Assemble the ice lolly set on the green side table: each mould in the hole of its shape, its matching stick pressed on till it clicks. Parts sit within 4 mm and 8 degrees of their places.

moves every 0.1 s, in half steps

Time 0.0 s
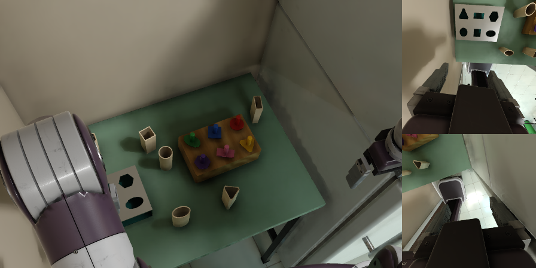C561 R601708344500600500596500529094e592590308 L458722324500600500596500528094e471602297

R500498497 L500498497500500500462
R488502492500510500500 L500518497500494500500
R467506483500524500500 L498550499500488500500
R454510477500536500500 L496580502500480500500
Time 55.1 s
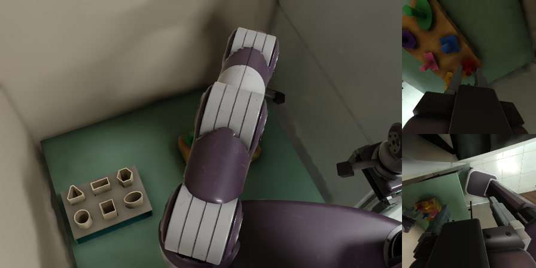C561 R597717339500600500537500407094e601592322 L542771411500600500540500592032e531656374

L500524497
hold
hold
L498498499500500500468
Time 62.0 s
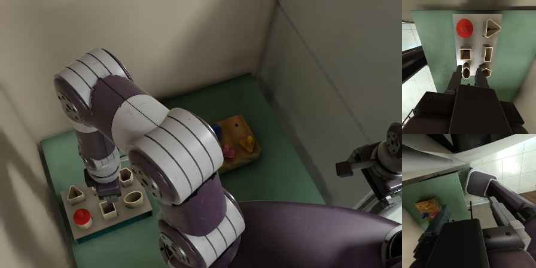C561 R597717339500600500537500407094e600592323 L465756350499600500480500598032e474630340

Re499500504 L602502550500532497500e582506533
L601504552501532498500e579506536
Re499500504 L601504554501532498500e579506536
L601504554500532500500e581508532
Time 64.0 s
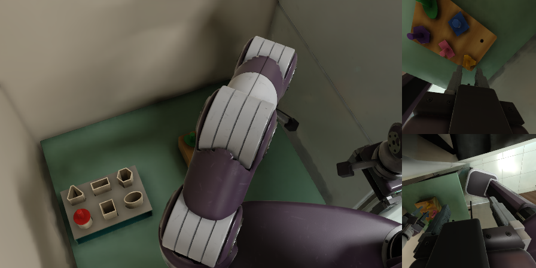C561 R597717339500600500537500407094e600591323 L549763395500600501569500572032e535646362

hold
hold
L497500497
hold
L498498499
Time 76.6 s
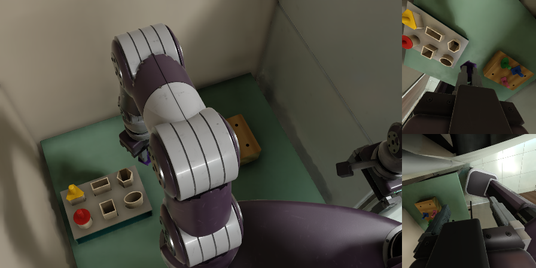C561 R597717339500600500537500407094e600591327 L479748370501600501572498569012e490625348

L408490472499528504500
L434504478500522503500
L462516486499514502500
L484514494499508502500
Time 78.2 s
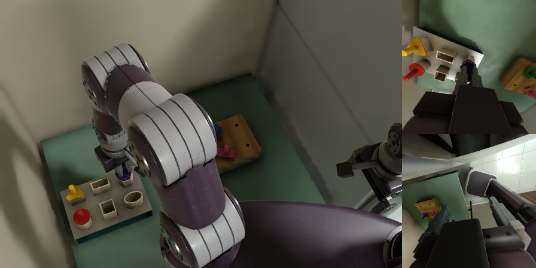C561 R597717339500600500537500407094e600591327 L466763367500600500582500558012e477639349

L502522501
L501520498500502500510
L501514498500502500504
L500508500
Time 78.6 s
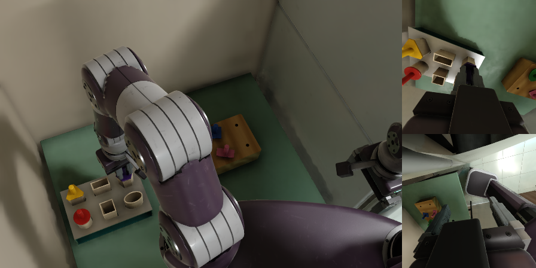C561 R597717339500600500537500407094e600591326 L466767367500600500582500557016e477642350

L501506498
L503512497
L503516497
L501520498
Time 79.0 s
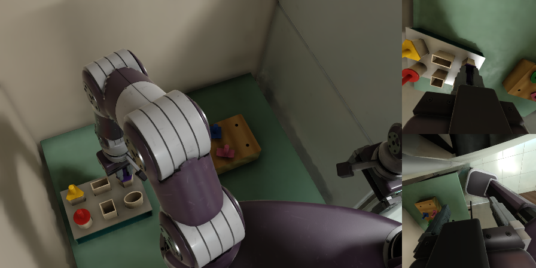C561 R597717339500600500537500407094e600591327 L466769367500600500582500557016e477644351

hold
L503510497
hold
hold
L503490497500500500508
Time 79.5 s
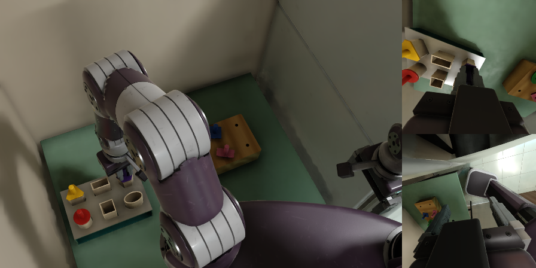C561 R597717339500600500537500407094e600591327 L466769367500600500582500557016e477645351

L503470497
L500446500
L507436501500502500500
L537446521500516500500
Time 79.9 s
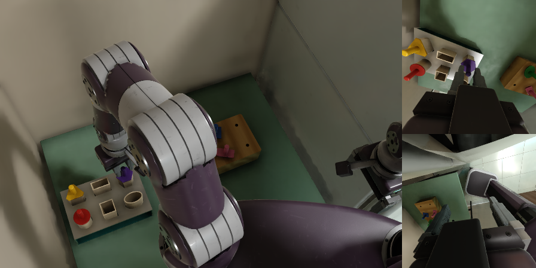C561 R597717339500600500537500407094e600591326 L467760367500600500582500557024e479636349

L569466546500532500500
L588488560498540499500
L594502565498540499508
L597508565501540498500
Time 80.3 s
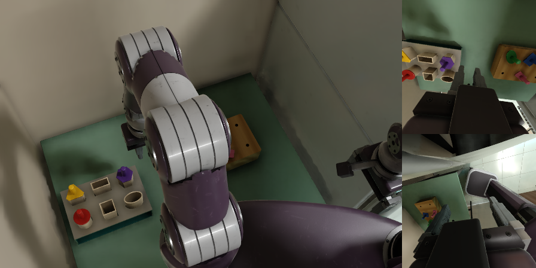C561 R597717339500600500537500407094e600591326 L483757378499600500594501534026e491634355

L597510565501542498500
L596512563501542498500
L593514561501540498500
L575522548501532498500
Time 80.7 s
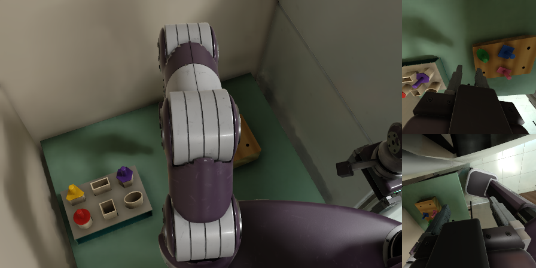C561 R597717339500600500537500407094e600591326 L503760392499600500600501505032e505639363

L554526533500524497500
L528518516503514497500
hold
hold
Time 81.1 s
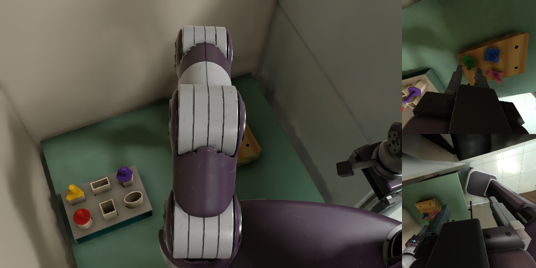C561 R597717339500600500537500407094e600591326 L510764396500600500600500494032e510643365

L498498499500500500500
L500498500
hold
hold
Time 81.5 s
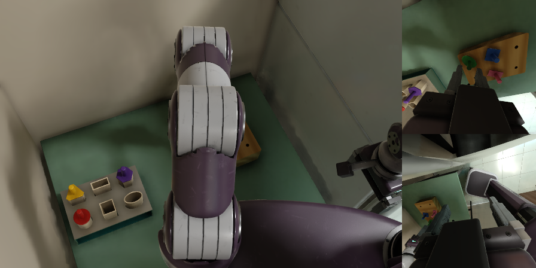C561 R597717339500600500537500407094e600591326 L510763397500600500600500494032e510643365

hold
L500524497
Re499500502 L501548498e499548504
L501554498
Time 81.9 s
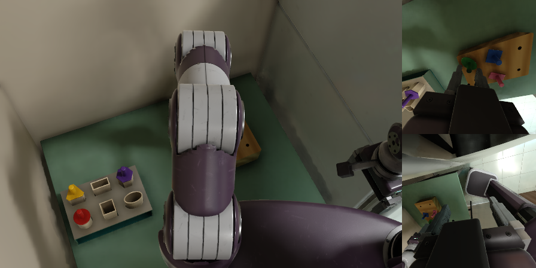C561 R597717339500600500537500407094e600591326 L510769396500600500600500494032e510648366

L501542498
L501524498
hold
hold
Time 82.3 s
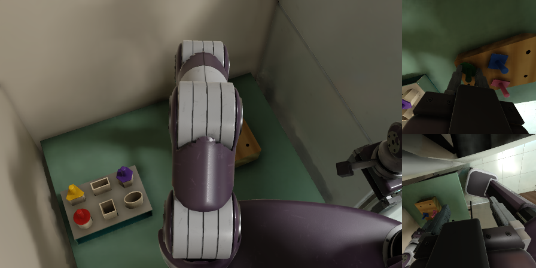C561 R597717339500600500537500407094e600591327 L510775397500600500600500494032e510654367

L500498497501500498468
L500498497
L500498497500500500500
hold
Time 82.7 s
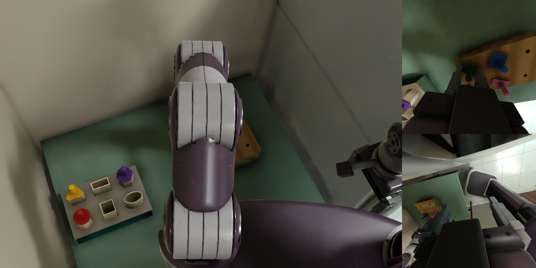C561 R597717339500600500537500407094e600591327 L510775396500600500600500494032e510654367

hold
hold
L501494498
L500478500500496500500
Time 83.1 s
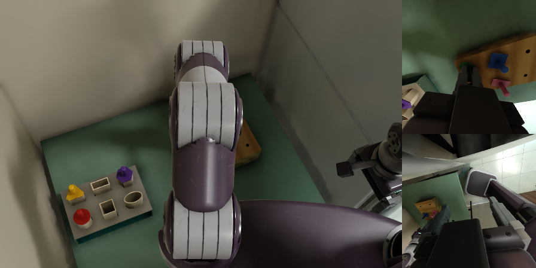C561 R597717339500600500537500407094e600591327 L510774396500600500600500494012e510653367

L500458500500490500500
L500440497500482500500
L497430492500476500500
L479428472500468500500
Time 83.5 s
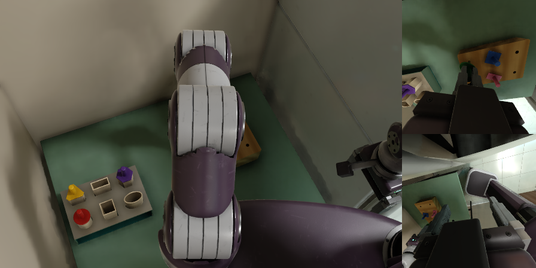C561 R597717339500600500537500407094e600591327 L510765396500600501600500503012e510643364

L460432448497462500500
L443450428497460500500
Re502502491 L435466416497460500500e476472479
Re501502493 L432476413499460502500e454464455
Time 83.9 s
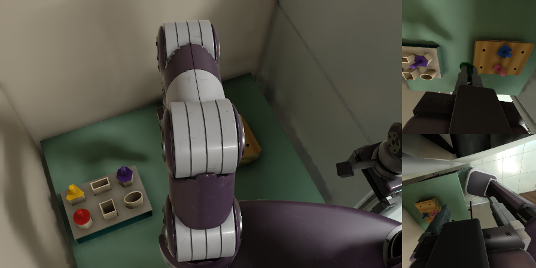C561 R597717339500600500537500407094e600591326 L501753385500600501596499530012e502630357

L431478412500460500500
L429480411500460500500
L432482410497460500500
L433484412497460500500
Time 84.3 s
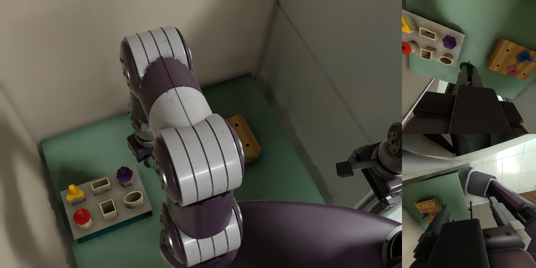C561 R597717339500600500537500407094e600591326 L484748365501600501581499559012e492624345

L434490417499462502500
L451506434497470503500
L470518458497478503500
L487516481
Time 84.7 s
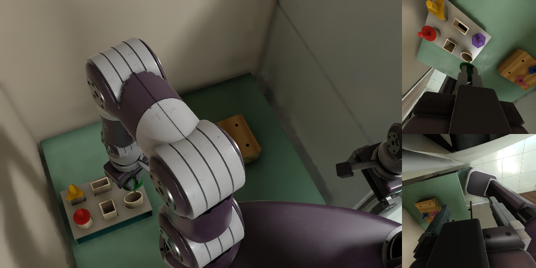C561 R597717339500600500537500407094e600591326 L474749352500600500566500575012e483623339

L497506495500496500500
hold
hold
hold
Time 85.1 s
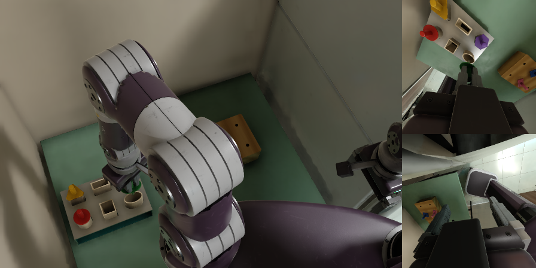C561 R597717339500600500537500407094e600591326 L473750351500600500565500576012e482624339

hold
hold
hold
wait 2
L503518500500502500500
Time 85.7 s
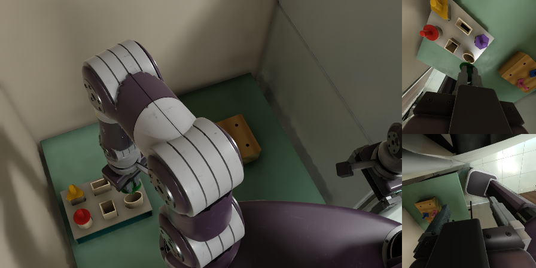C561 R597717339500600500537500407094e600591326 L473750352500600500565500576012e482624339

L503540500
L501548498500502500500
L501544498
L500534497
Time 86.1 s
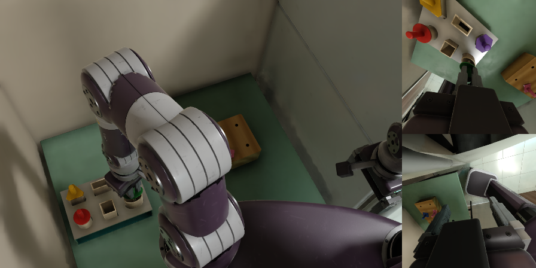C561 R597717339500600500537500407094e600591326 L473759351501600500566500575012e480633342

L497526500
L499520502
L502522501
L502522501
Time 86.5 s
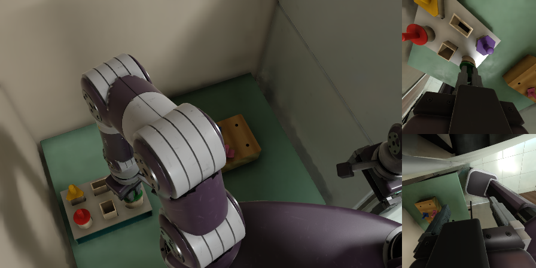C561 R597717339500600500537500407094e600591326 L473764351500600500566500575012e479637343

L502520501500500500510
L500512500500500500504
L501506498
L500506500
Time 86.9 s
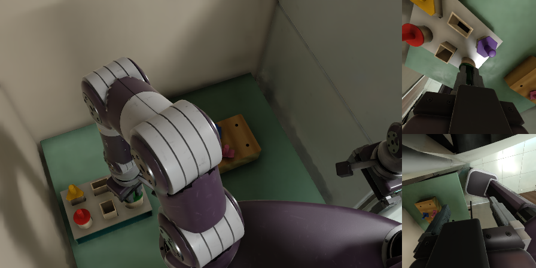C561 R597717339500600500537500407094e600591326 L473767352500600500566500575016e479640344

L501512498
L501516498
L501518498
L501514498
